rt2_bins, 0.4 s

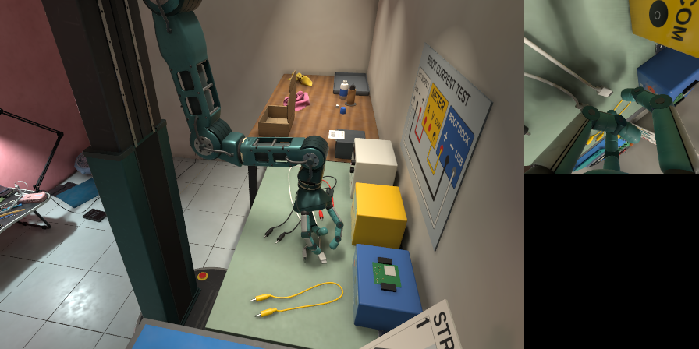R 441 -85 39, 34 -48 -81, 47 -66 59, 37, tips 0 29 107, 22 13 152, -22 13 152. Base. Camera 447 -690 629, -22 81 -54, 97 25 -2

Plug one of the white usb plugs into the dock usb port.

0 128 128 128 128 128 128 205 128 128 128 124 126 128 132 125 128 128 128 128
